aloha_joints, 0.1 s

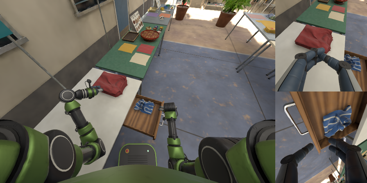R joints 1 -12 112 -21 -95 -57, 456 -238 843, 45 21 -87, 42 81 41, 39, tips 0 -29 146, 12 28 147, -12 28 147. L joints 30 2 129 63 -104 68, 536 301 1095, 76 -8 -64, -10 -99 0, 0, tips 0 0 139, 12 1 144, -12 1 144. Torso joints 673. Base. Head 0 55. Camera 104 0 1668, 57 0 -82, 0 -100 0
[0.524, 0.043, 2.247, 1.107, -1.823, 1.181, 0.00, 0.000, 0.000, 0.139, 0.012, 0.001, 0.144, -0.012, 0.001, 0.144, 0.023, -0.208, 1.963, -0.367, -1.657, -0.990, 0.31, 0.000, -0.029, 0.146, 0.012, 0.028, 0.147, -0.012, 0.028, 0.147, 0.673, 0.000, 0.000, 0.000, 0.000, 0.960]

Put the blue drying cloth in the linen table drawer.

[0.524, 0.043, 2.247, 1.107, -1.823, 1.181, 0.00, 0.000, -0.001, 0.139, 0.012, 0.003, 0.143, -0.012, 0.003, 0.143, 0.038, -0.165, 1.939, -0.284, -1.765, -0.822, 0.31, 0.000, -0.029, 0.146, 0.012, 0.028, 0.147, -0.012, 0.028, 0.147, 0.673, 0.000, 0.000, 0.000, -0.001, 0.957]
